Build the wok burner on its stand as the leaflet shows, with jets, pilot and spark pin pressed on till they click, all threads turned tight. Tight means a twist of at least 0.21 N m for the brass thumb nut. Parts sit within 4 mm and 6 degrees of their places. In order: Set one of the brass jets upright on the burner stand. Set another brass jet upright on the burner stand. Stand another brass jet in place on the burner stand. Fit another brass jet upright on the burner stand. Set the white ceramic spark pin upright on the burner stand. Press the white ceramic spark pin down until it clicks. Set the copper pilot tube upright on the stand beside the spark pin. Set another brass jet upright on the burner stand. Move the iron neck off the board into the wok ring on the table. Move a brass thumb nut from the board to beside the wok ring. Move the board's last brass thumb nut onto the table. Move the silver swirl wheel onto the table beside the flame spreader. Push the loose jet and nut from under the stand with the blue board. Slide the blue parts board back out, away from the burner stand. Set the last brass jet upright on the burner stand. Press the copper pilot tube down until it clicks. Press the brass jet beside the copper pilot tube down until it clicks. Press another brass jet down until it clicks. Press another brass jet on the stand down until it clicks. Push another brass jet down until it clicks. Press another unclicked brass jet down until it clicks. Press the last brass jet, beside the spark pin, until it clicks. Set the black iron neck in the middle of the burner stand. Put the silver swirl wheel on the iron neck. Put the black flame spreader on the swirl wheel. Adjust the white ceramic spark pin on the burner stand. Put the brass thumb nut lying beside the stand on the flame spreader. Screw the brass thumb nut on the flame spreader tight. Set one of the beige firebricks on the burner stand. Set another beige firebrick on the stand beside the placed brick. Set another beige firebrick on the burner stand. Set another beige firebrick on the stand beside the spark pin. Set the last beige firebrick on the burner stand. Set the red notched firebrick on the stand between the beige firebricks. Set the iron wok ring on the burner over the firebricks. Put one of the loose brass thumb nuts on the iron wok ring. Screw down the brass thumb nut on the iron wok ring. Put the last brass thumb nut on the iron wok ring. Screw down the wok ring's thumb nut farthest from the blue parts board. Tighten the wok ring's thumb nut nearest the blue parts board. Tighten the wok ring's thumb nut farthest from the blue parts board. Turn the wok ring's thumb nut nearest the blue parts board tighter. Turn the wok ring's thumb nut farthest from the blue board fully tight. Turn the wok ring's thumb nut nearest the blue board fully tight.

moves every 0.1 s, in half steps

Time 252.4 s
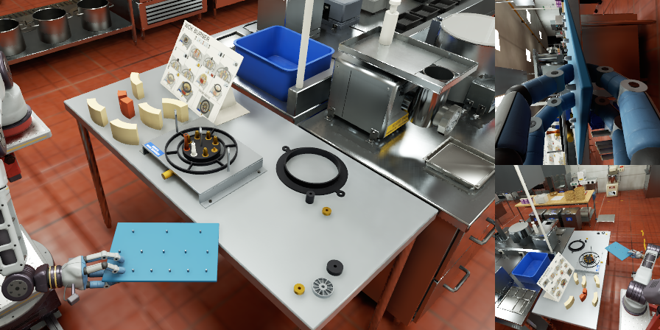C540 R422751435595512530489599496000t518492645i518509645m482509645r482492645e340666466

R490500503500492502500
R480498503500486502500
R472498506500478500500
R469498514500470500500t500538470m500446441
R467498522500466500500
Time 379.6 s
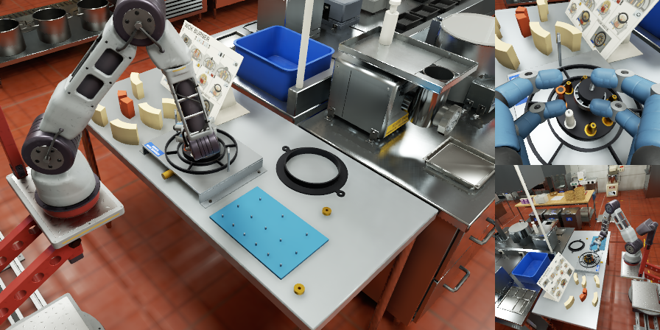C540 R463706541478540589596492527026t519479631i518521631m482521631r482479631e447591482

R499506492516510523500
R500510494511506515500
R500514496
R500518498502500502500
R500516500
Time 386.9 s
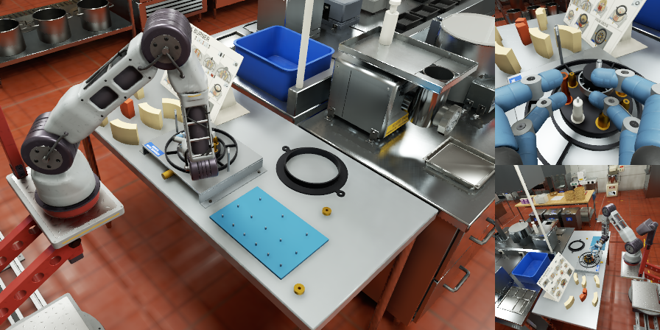C540 R462716540478531592597500523026t519479631i518521631m482521647r482479647e460604481

hold
Rm500495500r500504501
Rm500496501
hold
Rm500496500r500504500
Rm500495500r500505500
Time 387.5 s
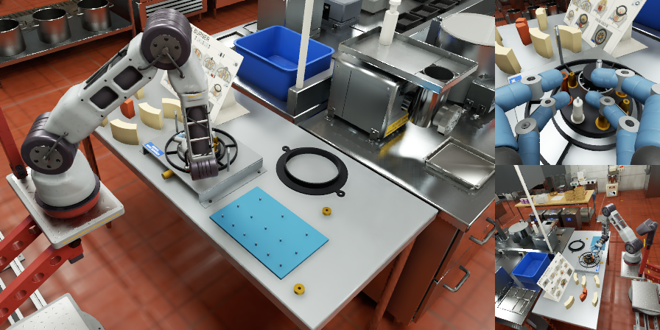C540 R462716540478531592597500523026t519479631i518521631m482516648r482484647e460604481

Rm500494499r500505500
Rm500494499r500505500
Rm500495499r500506499
Rm500496499
hold
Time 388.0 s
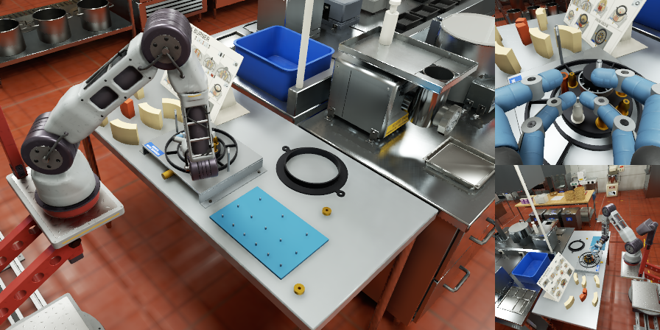C540 R462716540478531592597500523026t519479631i518521631m482509647r482491647e460604481

hold
R498502502
R496504504m500498500
R496508502m500497499r500502499
R498510500m500496499r500503499
Rm500496499r500504499
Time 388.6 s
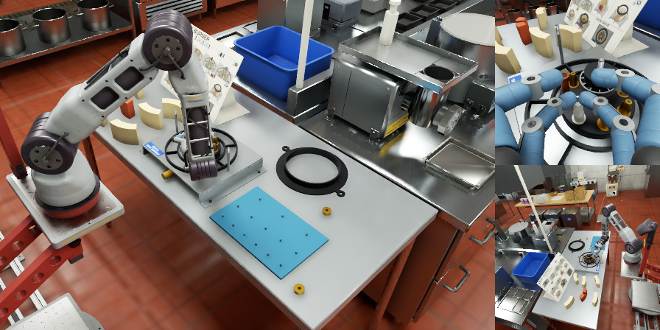C540 R462717540478531592597500523026t519479631i518521631m482508647r482491647e461605481

hold
hold
R500510502
R500512504
R502516504
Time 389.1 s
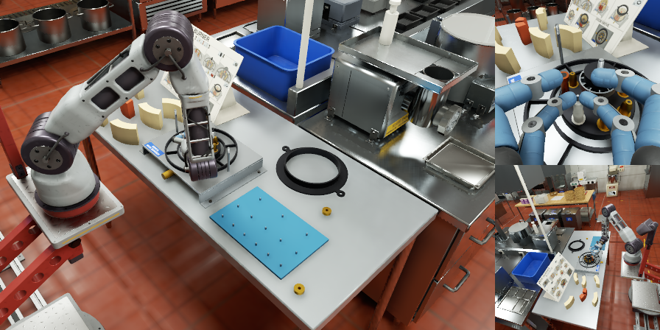C540 R462717541478531593597500523026t519479631i518521631m482509647r482491647e461605481

R500518502
Rm500497499
R500516502
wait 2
R500504502r500503499
R500490500
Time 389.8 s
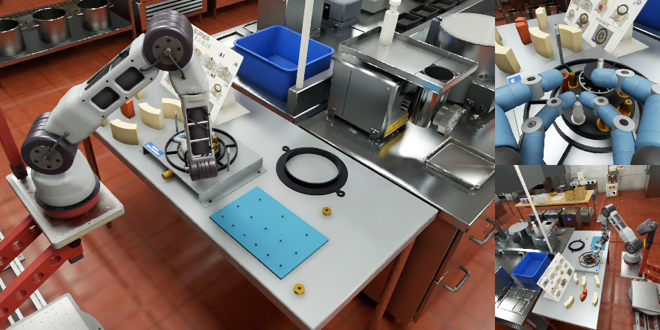C540 R462717541478531592597500523026t519479631i518521631m482509647r482491647e461605481

R500474500
R500464500
R500474500
hold
hold
hold
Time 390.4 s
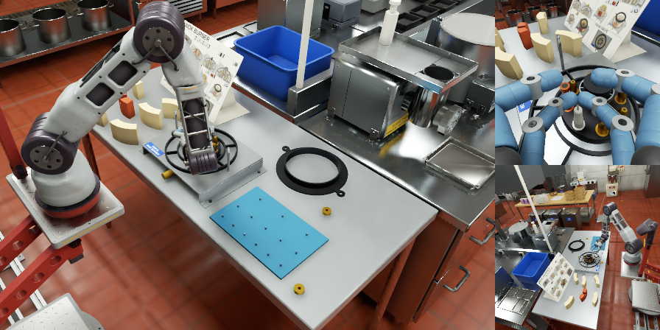C540 R462712541478531592597500523026t519479631i518521631m482507646r482492647e457600481

R502486500
R504470502496502502500
R521466515479504512500
R540474529459506521500
R553482538448510526500
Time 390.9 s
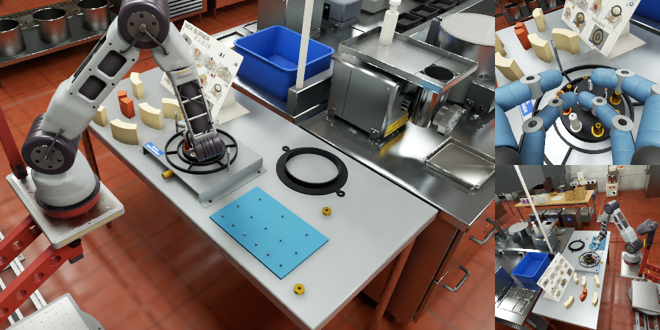C540 R466706544477543587597511520026t519479631i518521631m482507646r482492647e447591484

R555492538444514526500
R549502537444514528500
R541508535446512528500
R543516535446516524500
R549520535445520518500
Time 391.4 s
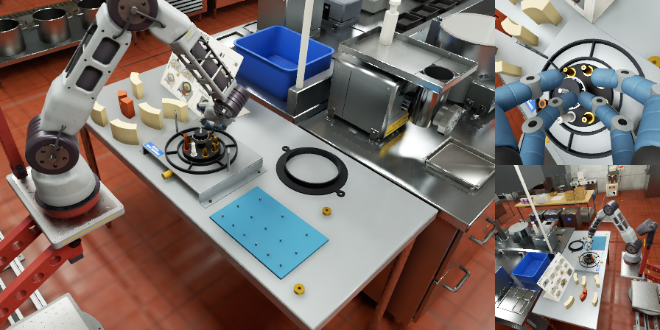C540 R479708552472576559592538495026t519479631i518521631m482507646r482492647e440588495

R555524538445524514500
R559532540444528508500
R561544542444532502500
R561554542444534500500
R561566544440534498500
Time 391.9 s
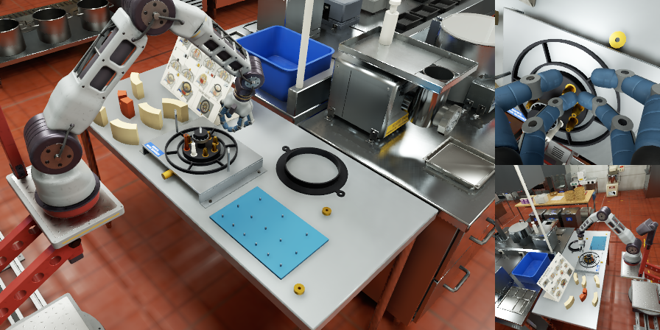C540 R495718562477595522583531454026t519479631i518521631m482507646r482492647e447599512

R561576544438534498500
R555578540444532496500
R544572531454528495500
R525556518472518496500
R511542507488508497500
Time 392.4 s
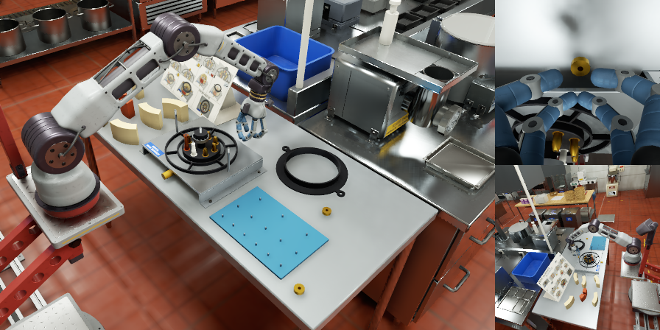C540 R508737571480597484568502427026t519479631i518521631m482507646r482492647e457627532

R502520502
hold
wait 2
Rm500501500r500499500
Rr500499500
Rr500499500
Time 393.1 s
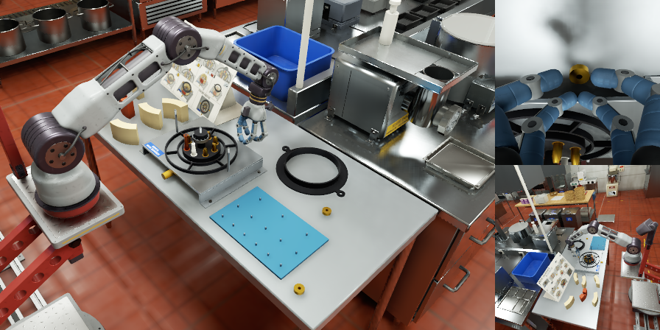C540 R508739571481597483568500426026t519479631i518521631m482508647r482492647e457629533

Rr500501500
Rr500501500
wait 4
R502512500
R506526500
R506532500
R504530500
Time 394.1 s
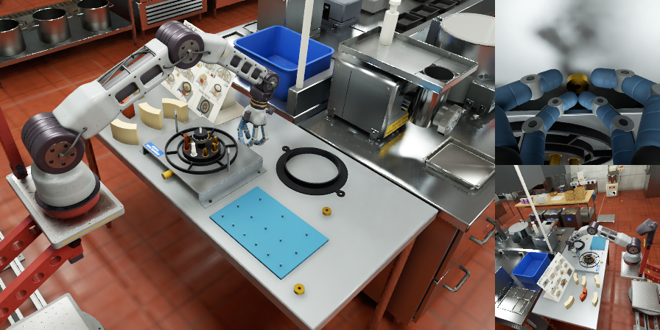C540 R509744571481597483568500426026t519479631i518521631m482508647r482492647e459632533

R506520506
R511510511
R515508517
R519508519m500501501r500499501
R517506515
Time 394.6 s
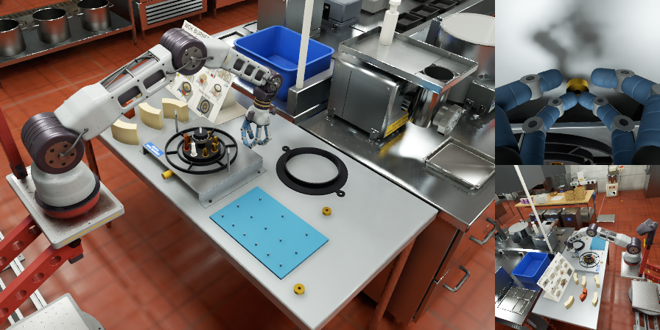C540 R513745574481596482568500426026t519479631i518521631m482508646r482492646e460638535

R513506511r500498501
R507508508
Rr500497501
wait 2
R500494502
R500480502
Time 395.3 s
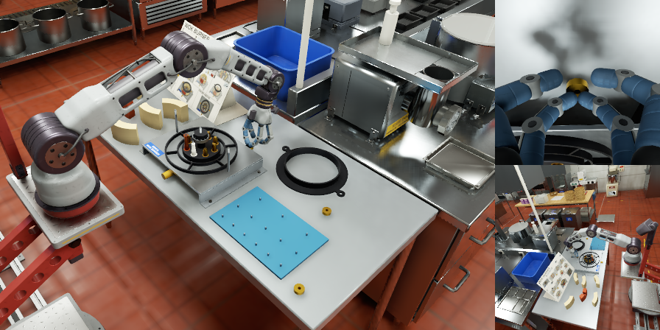C540 R514745575481597482568500426026t519479631i518521631m482508647r482491647e461640536

R500466500m500500499r500501500
R500464500m500499500
R500478500
hold
R500500500
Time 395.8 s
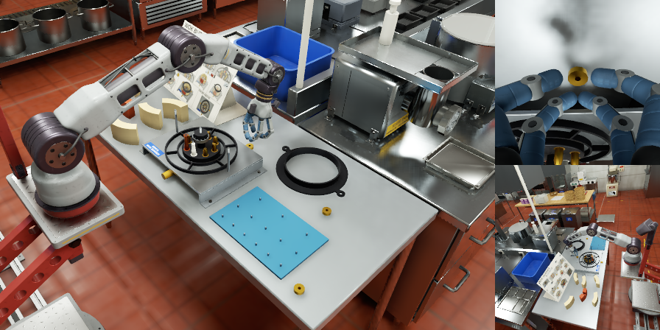C540 R514739575481597483568500426026t519479631i518521631m482508647r482492647e460636535

hold
Rm500501500
Rt500493506i500506506m500510503r500491503
Rt500477515i500522515m500531506r500469506
Rt500459516i500541516m500552503r500448503
Rt500459510i500545509m500555497r500445497
Rm500539493r500461493
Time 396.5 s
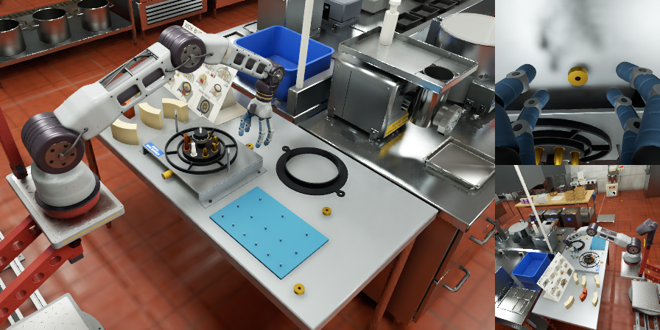C540 R514739575481597483568500426102t519440648i518558648m482554652r482446652e460636535

Rt500489499i500516498r500480494
Rt500493498m500508497
hold
Rt500497499
Rr500499500
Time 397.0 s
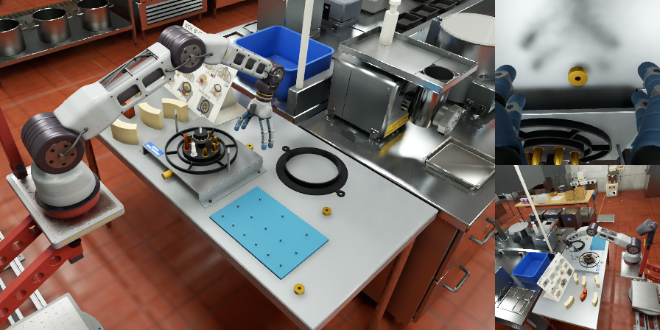C540 R514739575481597483568500426126t519425646i518574646m482574646r482427646e460636535

R500500500500496500500t500504500i500498500m500498500r500502500
R500496500502486502500t500507500i500494500m500494500r500506500
R500492500506472504500t500510500i500491500m500491500r500510500
R500486498512450505500t500511500i500490500m500490500r500510500
R500480498519432507500t500510500i500490500m500490500r500511500
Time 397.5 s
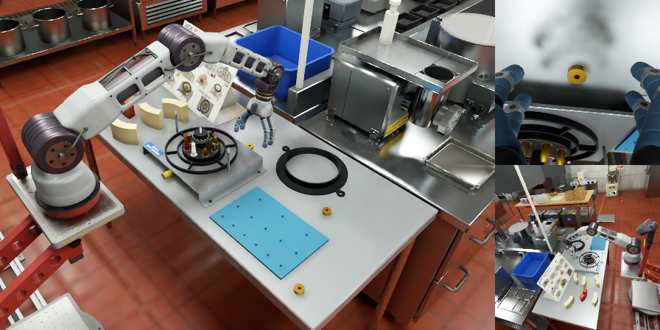C540 R514737575482597483582505443113t519436646i518564647m482565647r482436647e459634534

R500478498519422507500t500507500i500490500m500490500r500511500
R500478498519418507500t500505500i500489500m500489500r500511500
R498480500519416507500t500505500i500488500m500489500r500511500
R500480500519416507500t500506500i500488500m500488500r500511500
R500484500516414505500t500507500i500488500m500488500r500512500
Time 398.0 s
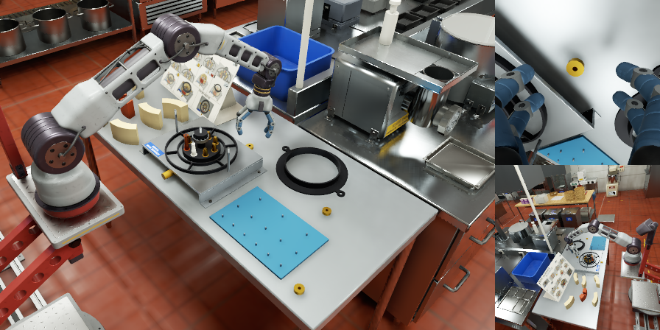C540 R514732575487598488599514508088t519446647i518550647m482551647r482451647e456626532

R500486498514414503500t500508500i500489500m500488500r500512500
R498490498514416503500t500508500i500488500m500488500r500512500
R498492498514416503500t500509500i500488500m500489500r500512500
R500494498514414501500t500509500i500488500m500488500r500512500
R500500498512414501500t500509500i500488500m500488500r500512500
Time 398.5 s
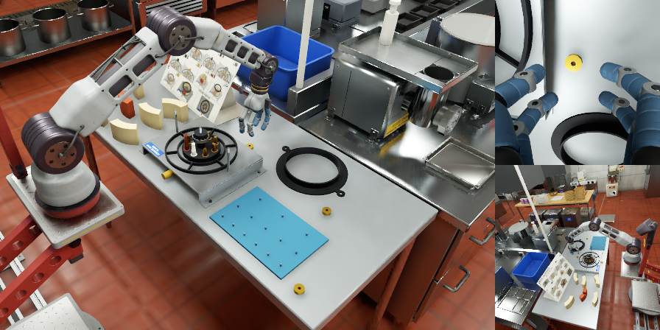C540 R514729575492599493556510582055t519460647i518531647m482532647r482470647e454620529

R500502498510414499500t500509500i500495500m500493500r500505500
R498504500510414499500t500510500i500495500m500495500r500505500
R498506500510414497500t500511500i500496500m500496500
R500508498510414497500t500505500i500498500m500498500r500501500
R500506498508416497500t500504499i500491498m500491498r500508498
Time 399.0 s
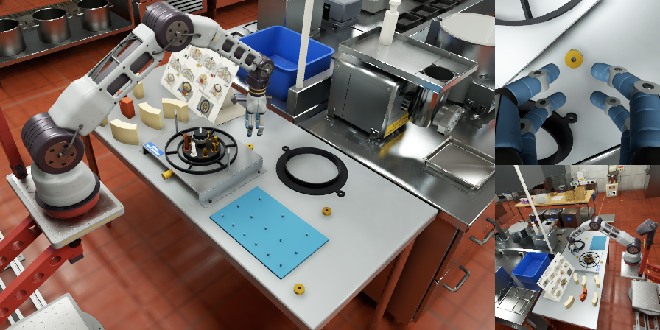C540 R514730574497600498481502598032t519474647i518522647m482522647r482478647e453617528

R500510500506422496500t500501500i500499500m500499500r500501500
R498520500504446496500t500504500
R498526500502472498500t500505499i500495498m500495498r500506498
R500520498500490500500t500501500i500502500m500502500r500498500
R500508498t499500500i500501500m500501500r500499500
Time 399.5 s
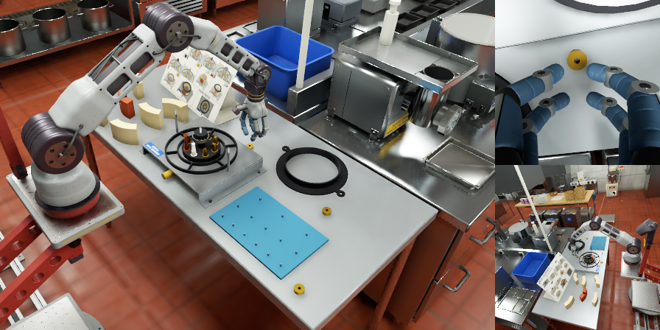C540 R514735574500600500442500582023t519479646i518517645m482517645r482483645e453617528

Rt500500501i500504501m500504501r500496501
Rr500498501
R500502500
R494514498
R490530495
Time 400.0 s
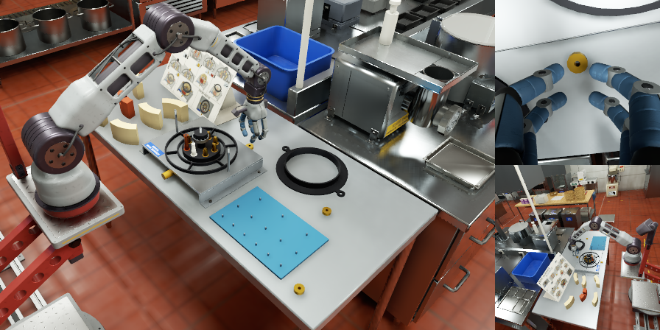C540 R513737574500600500442500582027t519478647i518521646m482521646r482479647e453618528

R487542491
R487548491
R492544495
R496532498
R498516498
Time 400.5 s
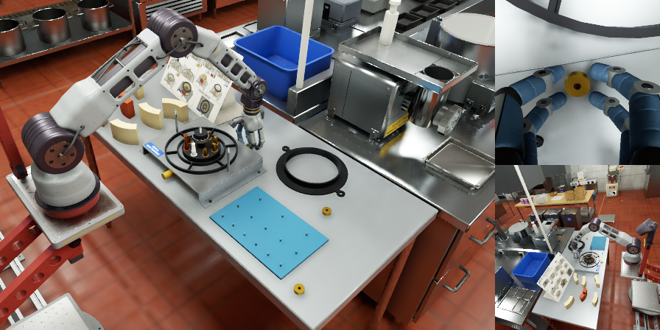C540 R511747572500600500442500582027t519478647i518521646m482521646r482479647e455622530

R500506500
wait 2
Rt500502500i500499500m500499500r500502500
Rt500506500i500496500m500496500r500505500
Rt500509500i500492500m500492500r500509500
Rt500505500i500490500m500490500r500505500
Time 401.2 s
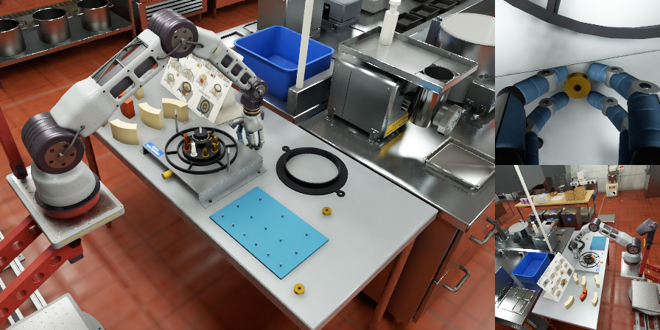C540 R511748572500600500442500582018t519484647i518518646m482518646r482483647e455622530

Rt500505500i500496500m500496500r500505500
Rt500504500i500496500m500495500r500504500
Rt500504499i500497499m500497499r500505499
Rt500507497i500491497m500491497r500510496
Ri500491496m500491496r500509496
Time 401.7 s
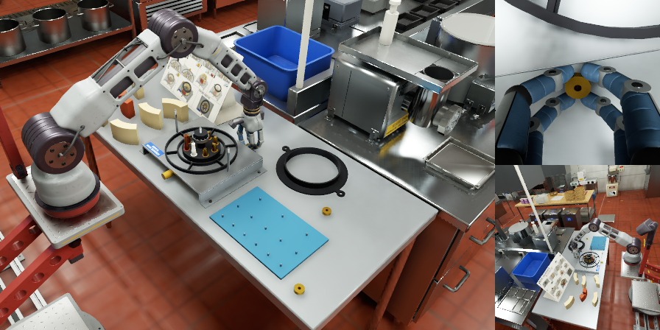C540 R511748572500600500442500582006t519490646i518511646m482511646r482490646e455622530

Rt500507497i500490496m500491496r500509496
Rr500507497
Rr500507497
hold
R500496500i500494497
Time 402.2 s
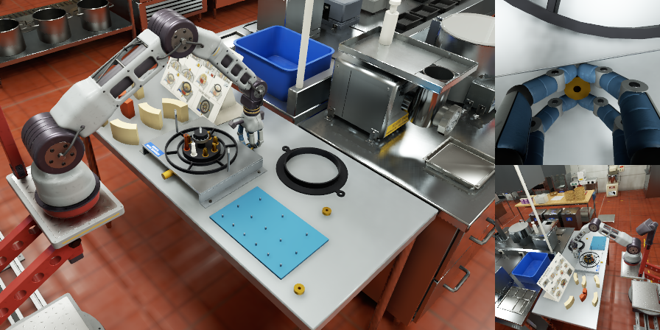C540 R511748572500600500442500582000t519493645i518507645m482507644r482493645e455622530

R500484500
R498468498500498500500i500495498m500495498
R492442497500492500500
R485416493500486500500
R477396490500476500500
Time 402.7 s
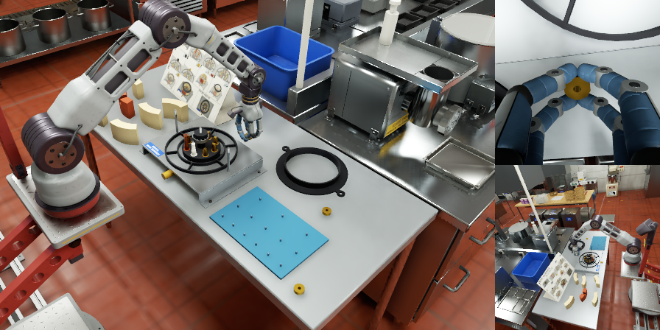C540 R509733571500600500436500577000t519493645i518508645m482507644r482493645e451614527

R467392486500468500500t499504498i500493497m500493497r500508497
R459392485500460500500t499505497i500491496m500491496r500509496
R452398479500452500500t499506497
R440418472500440500500
R428442467500430500500i500490495m500491495r500510495
